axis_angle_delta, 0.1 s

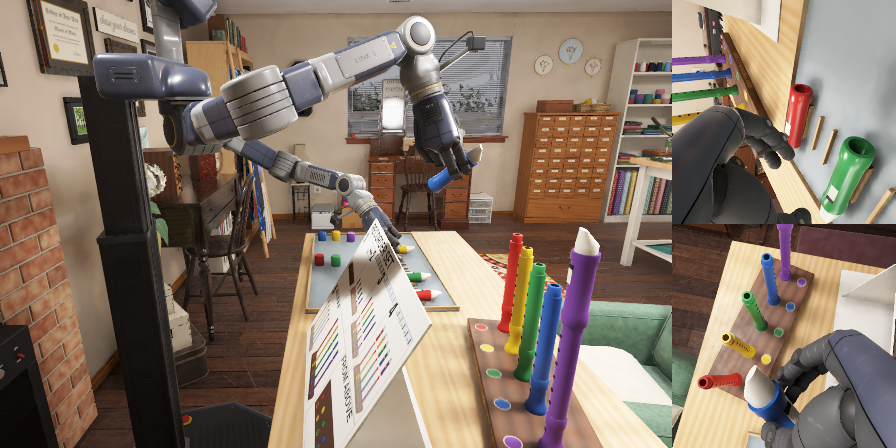R 561 -456 383, 58 28 -76, -33 -78 -53, 22, tips 15 27 124, 23 64 125, 6 64 126, -10 42 56, -22 41 51. L 574 -158 94, 68 -19 -71, 38 92 12, 44, tips 15 -18 124, 24 -77 125, 6 -77 125, -10 -40 66, -21 -39 59. Base. Camera 128 -1125 496, 26 92 -29, 96 -27 -1

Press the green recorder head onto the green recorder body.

right position: -1.0 -4.8 3.0; rotation: -0.87 -0.43 -0.25 7.2; gripper: 0.7; thumb: 0.2 2.1 -0.7; index: -0.1 -1.0 -0.4; middle: -0.1 -1.2 -0.4; ring: 0.0 0.0 0.0; little: 0.0 0.0 0.0
left position: 0.0 0.2 -1.4; rotation: -0.47 0.72 0.50 10.4; gripper: 4.4; thumb: 0.0 -0.1 0.0; index: 0.0 0.0 0.0; middle: 0.0 0.0 0.0; ring: 0.0 0.0 0.0; little: 0.0 0.0 0.0
base: 0.0 0.0 0.0
